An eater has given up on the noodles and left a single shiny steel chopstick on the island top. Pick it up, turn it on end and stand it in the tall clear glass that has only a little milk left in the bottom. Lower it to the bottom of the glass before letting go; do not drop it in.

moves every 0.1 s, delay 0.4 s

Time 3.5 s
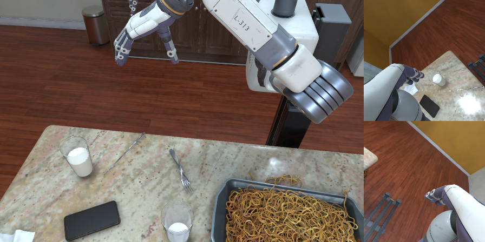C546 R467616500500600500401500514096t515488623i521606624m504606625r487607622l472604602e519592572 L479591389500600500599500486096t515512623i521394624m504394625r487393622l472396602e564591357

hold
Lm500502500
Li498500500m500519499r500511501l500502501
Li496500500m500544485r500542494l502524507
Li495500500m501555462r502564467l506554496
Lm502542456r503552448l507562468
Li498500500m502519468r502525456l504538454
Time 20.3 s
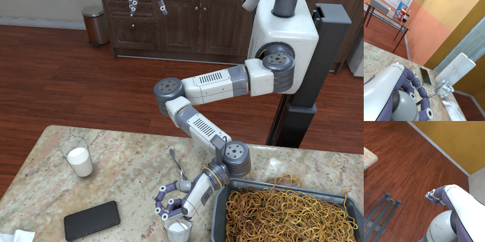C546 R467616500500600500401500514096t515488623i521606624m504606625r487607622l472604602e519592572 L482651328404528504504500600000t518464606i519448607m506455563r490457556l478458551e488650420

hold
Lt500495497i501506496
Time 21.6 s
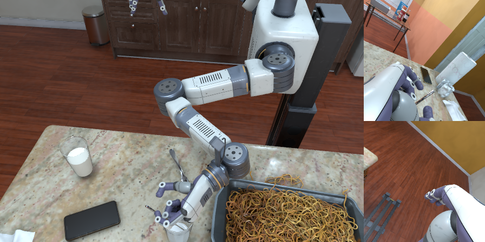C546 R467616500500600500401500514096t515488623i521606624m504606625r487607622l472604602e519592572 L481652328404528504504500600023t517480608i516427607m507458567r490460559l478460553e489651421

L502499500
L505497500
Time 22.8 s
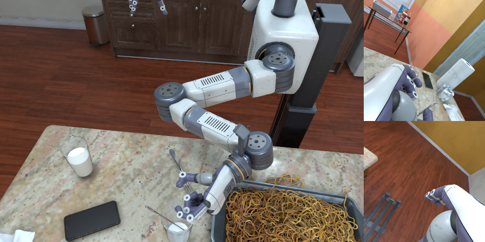C546 R467616499500600500401500514096t515488623i521606624m504606625r487607622l472604602e519592572 L495640328404528504504500600028t516482606i516423607m506457574r490460566l479461559e490646409

hold
hold
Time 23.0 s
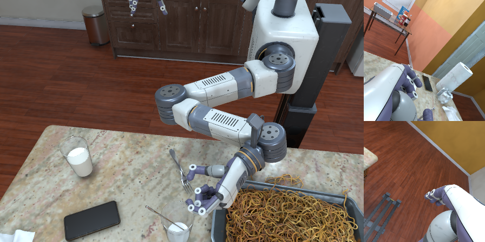C546 R467616500500600500401500514096t515488623i521606624m504606625r487607622l472604602e519592572 L500632328404528504504500600028t516482606i516423607m506457574r490460566l479461559e491643404

hold
hold
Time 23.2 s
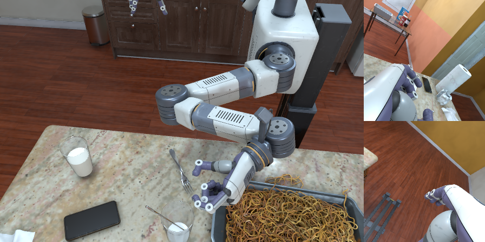C546 R468616499500600500401500514096t515488623i521606624m504606625r487607622l472604602e519592572 L502629327404528504504500600028t516482606i516423607m506457574r490460566l479461559e492640401

hold
hold
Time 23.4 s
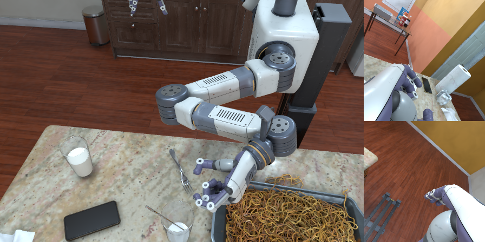C546 R468616500500600500401500514096t515488623i521606624m504606625r487607622l472604602e519592572 L503628328404528504504500600028t516482606i516423607m506457574r490460566l479461559e492640401

hold
hold
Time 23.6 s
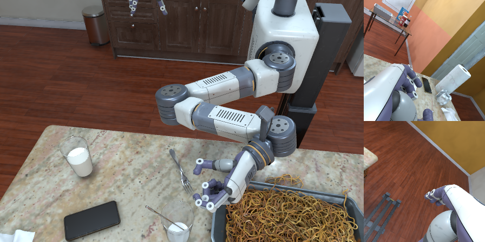C546 R467616500500600500401500514096t515488623i521606624m504606625r487607622l472604602e519592572 L502628328404528504504500600028t516482606i516423607m506457574r490460566l479461559e492640401

hold
hold
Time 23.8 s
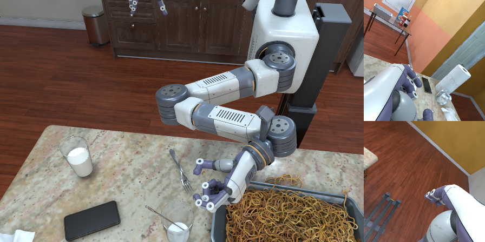C546 R467616500500600500401500514096t515488623i521606624m504606625r487607622l472604602e519592572 L502628328404528504504500600028t516482606i516423607m506457574r490460566l479461559e492640401

hold
hold
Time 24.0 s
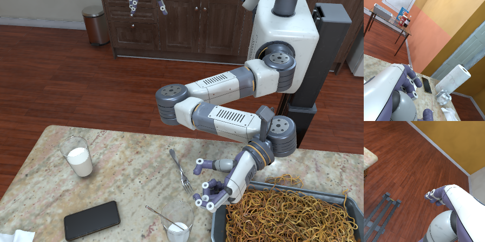C546 R467616500500600500401500514096t515488623i521606624m504606625r487607622l472604602e519592572 L502628328404528504504500600028t516482606i516423607m506457574r490460566l479461559e492640401

hold
hold
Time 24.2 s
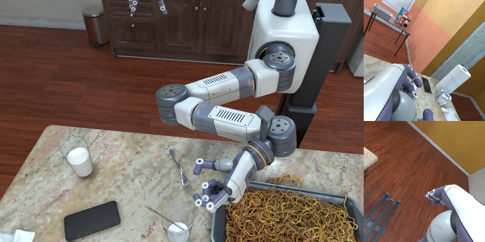C546 R467616500500600500401500514096t515488623i521606624m504606625r487607622l472604602e519592572 L502628328404528504504500600028t516482606i516423607m506457574r490460566l479461559e492640401

hold
hold
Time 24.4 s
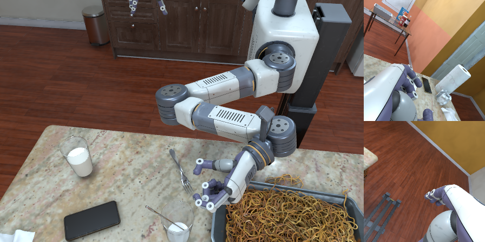C546 R467616500500600500401500514096t515488623i521606624m504606625r487607622l472604602e519592572 L502628328404528504504500600028t516482606i516423607m506457574r490460566l479461559e492640401

hold
hold
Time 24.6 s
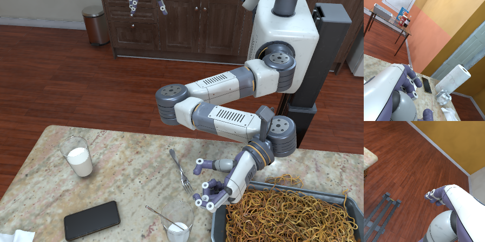C546 R467616500500600500401500514096t515488623i521606624m504606625r487607622l472604602e519592572 L502628328404528504504500600028t516482606i516423607m506457574r490460566l479461559e492640401

hold
hold
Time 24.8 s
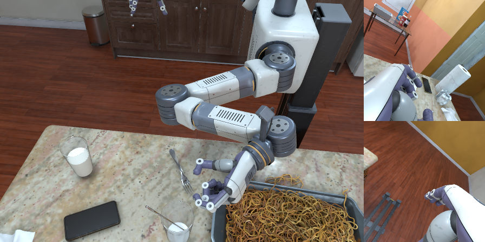C546 R467616500500600500401500514096t515488623i521606624m504606625r487607622l472604602e519592572 L502628328404528504504500600028t516482606i516423607m506457574r490460566l479461559e492640401

done
